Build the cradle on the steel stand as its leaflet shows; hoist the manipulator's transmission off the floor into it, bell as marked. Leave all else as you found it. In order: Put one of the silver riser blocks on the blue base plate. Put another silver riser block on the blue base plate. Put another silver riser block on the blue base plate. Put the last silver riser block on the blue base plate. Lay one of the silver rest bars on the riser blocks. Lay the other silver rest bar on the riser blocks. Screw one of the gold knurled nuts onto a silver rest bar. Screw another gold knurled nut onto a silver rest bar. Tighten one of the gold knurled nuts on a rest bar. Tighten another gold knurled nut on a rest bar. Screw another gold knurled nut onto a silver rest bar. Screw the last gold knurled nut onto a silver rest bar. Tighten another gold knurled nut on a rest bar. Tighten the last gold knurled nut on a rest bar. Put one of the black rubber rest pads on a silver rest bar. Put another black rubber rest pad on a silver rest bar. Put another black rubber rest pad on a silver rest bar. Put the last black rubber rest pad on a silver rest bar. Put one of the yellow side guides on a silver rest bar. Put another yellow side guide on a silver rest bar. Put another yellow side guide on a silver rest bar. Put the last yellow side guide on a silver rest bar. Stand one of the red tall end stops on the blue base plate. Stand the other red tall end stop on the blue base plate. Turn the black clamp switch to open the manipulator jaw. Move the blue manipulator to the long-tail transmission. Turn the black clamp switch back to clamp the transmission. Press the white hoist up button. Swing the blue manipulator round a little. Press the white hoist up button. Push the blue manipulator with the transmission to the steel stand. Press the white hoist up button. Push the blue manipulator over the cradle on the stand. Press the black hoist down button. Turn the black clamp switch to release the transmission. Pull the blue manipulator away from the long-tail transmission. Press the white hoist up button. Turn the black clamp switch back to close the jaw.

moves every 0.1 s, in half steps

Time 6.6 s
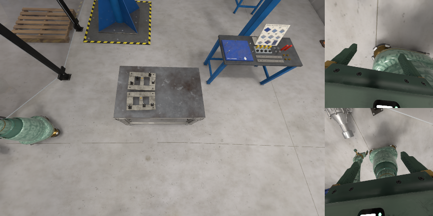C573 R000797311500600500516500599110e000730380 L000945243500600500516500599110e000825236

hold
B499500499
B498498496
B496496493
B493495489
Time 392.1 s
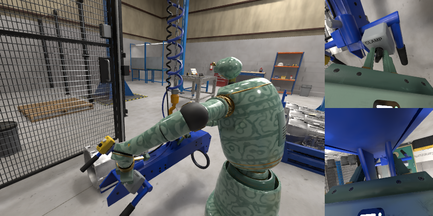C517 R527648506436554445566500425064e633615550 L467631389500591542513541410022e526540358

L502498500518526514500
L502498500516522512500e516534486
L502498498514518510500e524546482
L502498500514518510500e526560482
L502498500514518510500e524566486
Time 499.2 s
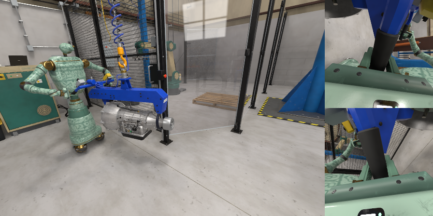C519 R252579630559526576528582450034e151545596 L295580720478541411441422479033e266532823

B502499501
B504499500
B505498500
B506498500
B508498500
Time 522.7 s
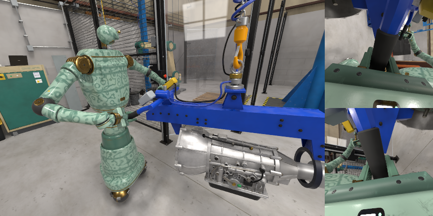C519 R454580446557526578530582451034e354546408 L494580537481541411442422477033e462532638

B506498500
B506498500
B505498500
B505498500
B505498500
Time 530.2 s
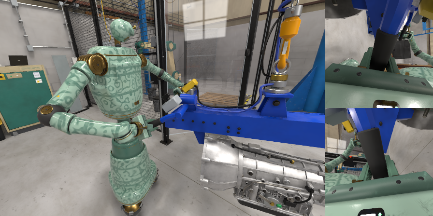C519 R488580415556526578530581450034e387546377 L528581506482540410441422477033e495532608

B508497500
B507498500
B507498500
B506498500
B504499500
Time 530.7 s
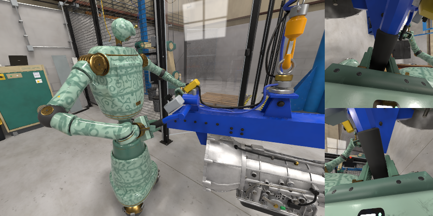C519 R490580412556527578530582451034e390545374 L531581503481540410442422477033e498532605

B503499500
hold
hold
B501500500
B503499500
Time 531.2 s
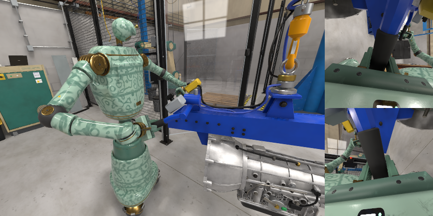C519 R492579411556526578530582451034e391545373 L532579502481541411442422477033e500532604

B504498500
B506498500
B507498500
B508497500
B509497500
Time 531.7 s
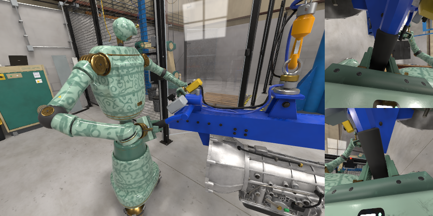C519 R494579409556526578530582451034e394545371 L534580500481540410442422477033e502532602

B510497500
B510497500
B509497500
B509497500
B509497500
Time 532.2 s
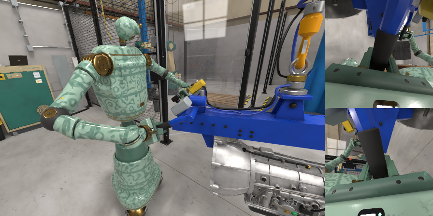C519 R499580405557527578530581450034e398546367 L539581496481540410441422477033e506533598

B508497500
B507497500
B506498500
B505499500
B504499500
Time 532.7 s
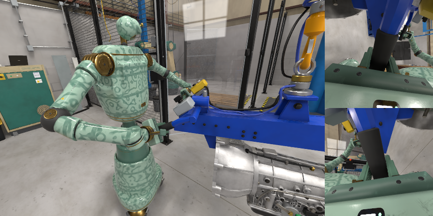C519 R501580403556527578530582451034e401545365 L541580494481540410442422477033e509532595

hold
hold
B501499500
B502499500
B504499500
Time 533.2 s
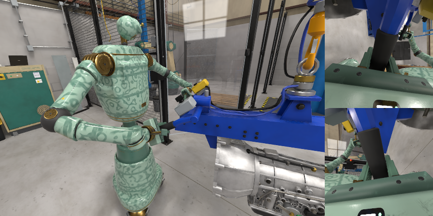C519 R502579402556527578529582451034e402545364 L543579493481541411442422477033e510532594

B505498500
B506498500
B508498500
B509497500
B509497500
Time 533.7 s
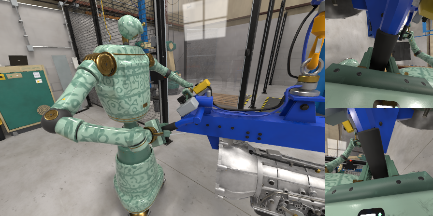C519 R505579399556526578530582451034e404545361 L545580491481540410442422477033e513532592

B509497500
B510496500
B510496500
B509497500
B508498500
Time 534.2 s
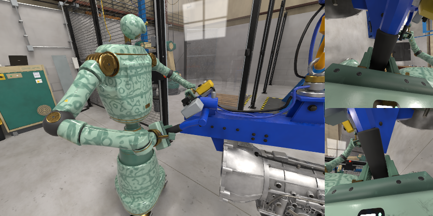C519 R509580395556527578530581450034e408546358 L550581487481540410441422477033e517533588

B508498500
B507497500
B505498500
B504499500
hold
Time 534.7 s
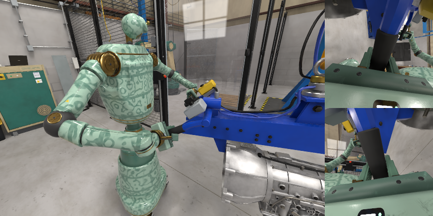C519 R512580393556527578530582451034e411545355 L552580484481540411442422477033e520532586

B501499500
hold
B502500501
B503499501
B504498500
